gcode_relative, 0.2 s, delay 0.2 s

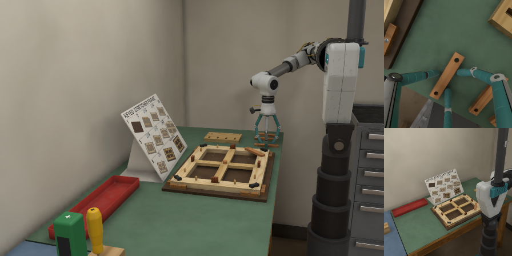R 281 -315 15, 0 0 -100, 3 -100 0, 44, tips 0 -28 199, 25 14 200, -25 15 200. Base. Camera 163 1333 556, 28 -92 -27, -96 -28 -2

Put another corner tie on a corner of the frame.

G91 G1 X0.0 Y0.0 Z0.0 A0.0 B0.0 C0.0 S42.1
M100 (thumb) 0.0 1.8 0.0
M100 (index) -2.1 -1.5 -0.1
M100 (middle) 3.4 -2.0 -0.4
